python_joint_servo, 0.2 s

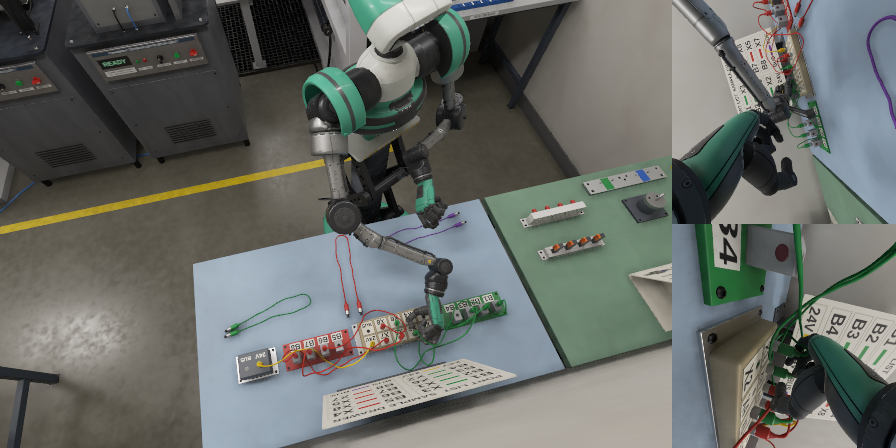R joints 49 29 -73 65 -10 -83 36, 573 -353 907, -8 -88 -47, 100 -9 0, 16, tips 17 25 107, 17 69 107, 6 43 74, -10 41 63, -22 39 59. L joints 16 15 -66 122 -30 -70 -19, 383 -69 1024, 82 30 -50, -34 94 0, 15, tips 17 -26 106, 17 -68 108, 6 -43 74, -10 -40 66, -21 -39 59. Torso joints 382. Base. Camera 616 -643 2021, -39 27 -88, 62 78 -3
right.servo_j([0.860, 0.508, -1.274, 1.139, -0.176, -1.457, 0.631])
right.gripper.move(0.016)
right.move_thumb(0.017, 0.025, 0.107)
right.move_index(0.017, 0.069, 0.107)
right.move_middle(0.006, 0.043, 0.074)
right.move_ring(-0.010, 0.041, 0.063)
right.move_little(-0.022, 0.039, 0.059)
left.servo_j([0.277, 0.263, -1.157, 2.137, -0.532, -1.218, -0.334])
left.gripper.move(0.015)
left.move_thumb(0.017, -0.026, 0.106)
left.move_index(0.017, -0.068, 0.108)
left.move_middle(0.006, -0.043, 0.074)
left.move_ring(-0.010, -0.040, 0.066)
left.move_little(-0.021, -0.039, 0.059)
torso.move(0.382)
base.move(0.000, 0.000, 0.000)

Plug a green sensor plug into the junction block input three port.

right.servo_j([0.873, 0.538, -1.250, 1.217, -0.151, -1.495, 0.592])
right.move_thumb(0.017, 0.026, 0.106)
right.move_index(0.017, 0.071, 0.107)
right.move_middle(0.006, 0.043, 0.075)
right.move_ring(-0.010, 0.041, 0.065)
right.move_little(-0.021, 0.039, 0.059)
left.move_thumb(0.017, -0.025, 0.106)
left.move_ring(-0.010, -0.041, 0.065)
